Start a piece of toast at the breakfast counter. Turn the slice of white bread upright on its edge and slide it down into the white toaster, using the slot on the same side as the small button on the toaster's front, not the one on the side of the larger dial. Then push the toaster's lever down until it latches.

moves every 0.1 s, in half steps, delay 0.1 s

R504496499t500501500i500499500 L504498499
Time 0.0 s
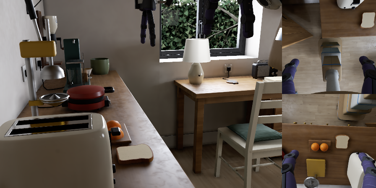C515 R503513475500600500521500402126t500426646i500574647e549429444 L537503375500600500479500598126t500575646i500426647e579425335

R499502498499500503500t500512500i500488500
R494510496496502508500
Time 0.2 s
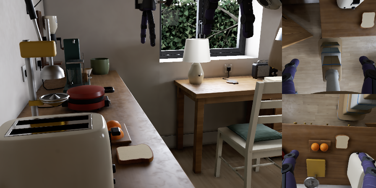C515 R503513475499600500521500402125t500429647i500570647e549429444 L537503376500600500479500598126t500575646i500426647e579425336

R484522497494502515500t500511499i500489499
R474532498493502523500t500507499i500490499
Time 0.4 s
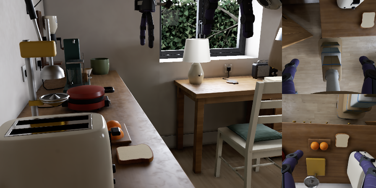C515 R501516474495600498520499402107t500438646i500561647e549430444 L537503376500600500479500598126t500575646i500426647e579425336

R463544502492504532500t500506500i500489500
R453554505492504540500t500505500i500488500
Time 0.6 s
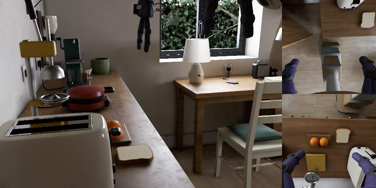C515 R497521475485599495519498402097t500442646i500555646e547431444 L537503375500600500479500598126t500575646i500426647e579425336

R444560510495502548500t500506500i500488500
R440562516503500552500t500507500i500488500
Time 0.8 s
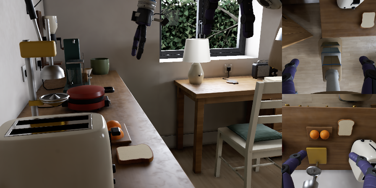C515 R490527476469595493518499402086t500445646i500548647e544435444 L537503375500600500479500598126t500575646i500426647e579425336

R441560520509496554500t500508500i500488500
R444554521516490556500t500508500i500488500
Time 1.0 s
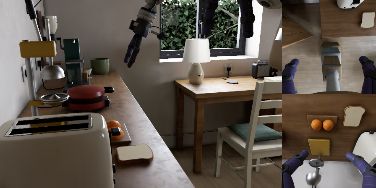C515 R483534478453588495519505402075t500450646i500541647e541441444 L537503376500600500479500598126t500575646i500426647e579425336

R447550518523484556500t500508500i500489500
R449548513528478554500t500508500i500495500
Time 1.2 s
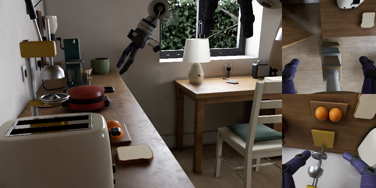C515 R477539480437578499522516404063t500455646i500535647e538448443 L537503375500600500479500598126t500575646i500426647e579425336

R453548503533472554500t500508500i500496500
R460544494532466553500t500511500
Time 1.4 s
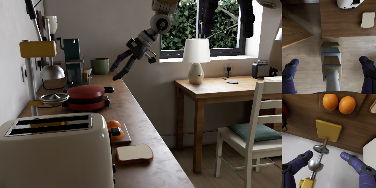C515 R471544481424565500527532409056t500460646i500532647e534457442 L537503375500600500479500598126t500575646i500426647e579425336

R471540489533458550500t500504500i500491499
R481534487535454547500t500513498i500477494
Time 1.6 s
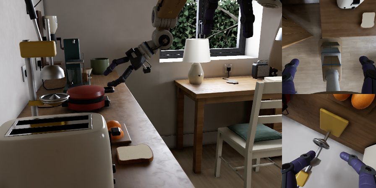C515 R467548480415552495533547418048t500466646i500530647e532468443 L537503375500600500479500598126t500575646i500426647e579425336

R493530485535450541500t500504499i500494499
R503524484534444533500t500502500i500507501
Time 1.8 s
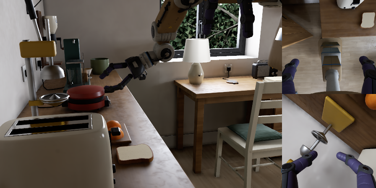C515 R465551479410541486539562431029t500471645i500517644e532481444 L537503376500600500479500598126t500575646i500426647e579425336

R513518483534442525500
R519512481534440514500
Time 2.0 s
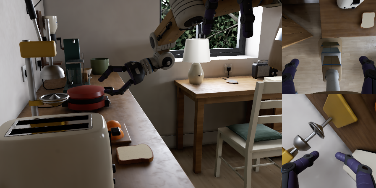C515 R465553477411536472546573448041t500469646i500527646e535496444 L537503376500600500479500598126t500575646i500426647e579425336

R522506478535440505500
R525502473539442497500
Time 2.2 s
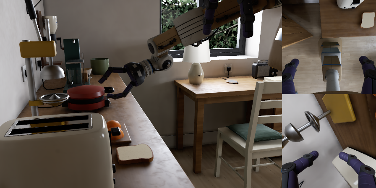C515 R467554475418539458554579469044t500469646i500530646e539508446 L537503376500600500479500598126t500575646i500426647e579425336

R523500467542446492500
R522500459544450487500
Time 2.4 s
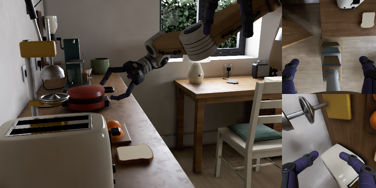C515 R470555472428549450560580492045t500469646i500530646e543516447 L537503376500600500479500598126t500575646i500426647e579425336

R522502451547454484500
R520506445550458485500
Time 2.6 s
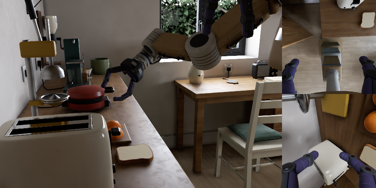C515 R472556467441562448564575516045t500469646i500530646e548522449 L537503375500600500479500598126t500575646i500426647e579425335

R520512441553458489500
R523520436556460492500
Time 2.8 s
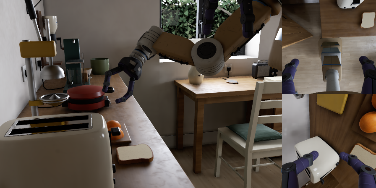C515 R474558461452574453564566539045t500469646i500530646e552527450 L537503375500600500479500598126t500575646i500426647e579425336

R525530435560462497500
R527540436559460501500
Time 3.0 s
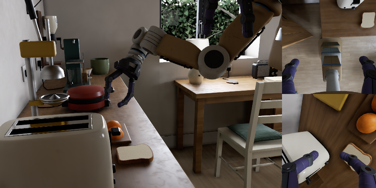C515 R476561455459584464559554560045t500469646i500530646e556531451 L537503375500600500479500598126t500575646i500426647e579425336

R532554443559458506500
R535564453556456511500
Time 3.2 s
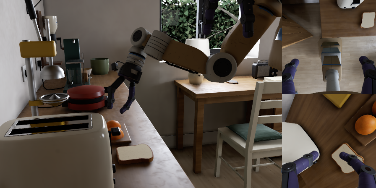C515 R479568449463590478548539579045t500469646i500530646e561535453 L537503375500600500479500598126t500575646i500426647e579425336

R537572465551454515500e563540513
R540578474546454516500
